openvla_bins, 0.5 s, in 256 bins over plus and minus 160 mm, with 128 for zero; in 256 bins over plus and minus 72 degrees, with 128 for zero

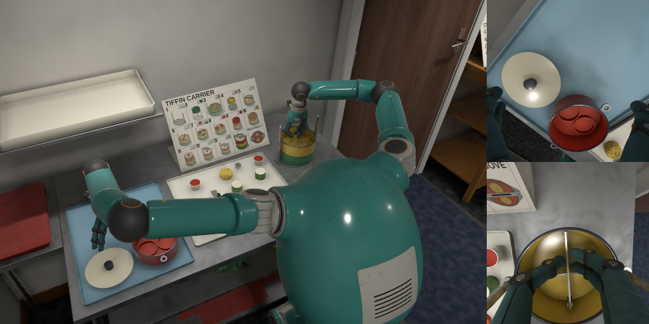R 217 -118 1586, 1 64 77, 91 -33 27, 8, tips 0 -13 145, 12 12 147, -12 12 147. L -408 205 1207, 1 75 66, 34 -62 71, 126, tips 0 96 131, 12 -95 133, -12 -95 133. Base. Camera 1844, -1 -76 -65

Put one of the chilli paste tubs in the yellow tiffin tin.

96 105 109 124 135 135 43 128 123 128 128 133 128 128 133 128 128 128 128 128 128 128 255 128 128 128 128 128 128 128 128 128 128 128 128
